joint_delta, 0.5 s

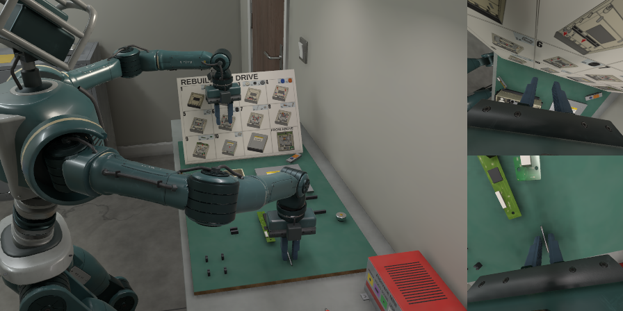R joints 93 58 -115 87 -87 68 -38, 483 -366 24, 0 0 -100, 92 -40 0, 14. L joints 95 24 -95 59 -85 90 -70, 597 181 159, 0 0 -100, 97 -26 0, 30. Torso joints 408. Base. Camera -37 -1064 762, 42 78 -47, 87 -49 -3

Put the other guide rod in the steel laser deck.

R503502501503500503500486 B500500500
